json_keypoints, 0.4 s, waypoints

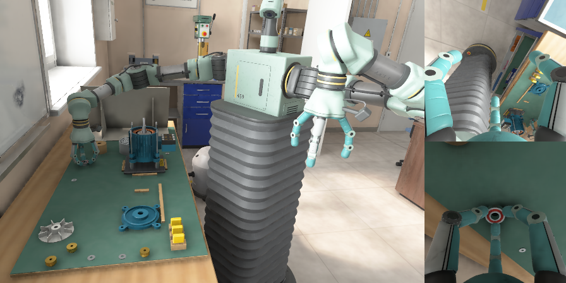R 576 -444 29, 0 0 -100, 14 99 0, 27, tips 0 -22 146, 19 11 146, -18 11 146. L 334 412 317, 0 0 -100, 94 33 0, 120, tips 0 68 146, 59 -33 147, -58 -34 147. Base. Camera 966 714 576, -64 -67 -36, -74 67 6
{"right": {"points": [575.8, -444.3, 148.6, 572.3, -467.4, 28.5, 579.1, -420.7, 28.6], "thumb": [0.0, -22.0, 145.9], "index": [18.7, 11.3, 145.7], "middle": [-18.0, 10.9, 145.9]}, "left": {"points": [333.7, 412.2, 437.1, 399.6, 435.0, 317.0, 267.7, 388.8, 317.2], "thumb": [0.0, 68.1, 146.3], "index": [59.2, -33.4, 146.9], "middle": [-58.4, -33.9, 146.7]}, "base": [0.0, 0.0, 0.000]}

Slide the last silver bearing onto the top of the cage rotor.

{"right": {"points": [568.7, -438.7, 199.9, 566.3, -454.4, 79.8, 571.0, -422.5, 79.9], "thumb": [0.0, -10.1, 140.5], "index": [4.2, 2.6, 138.2], "middle": [-3.5, 1.1, 138.3]}, "left": {"points": [333.5, 412.0, 437.2, 399.6, 435.0, 317.2, 267.4, 388.7, 317.3], "thumb": [0.0, 68.6, 146.4], "index": [59.2, -33.5, 146.8], "middle": [-58.6, -33.3, 146.5]}}
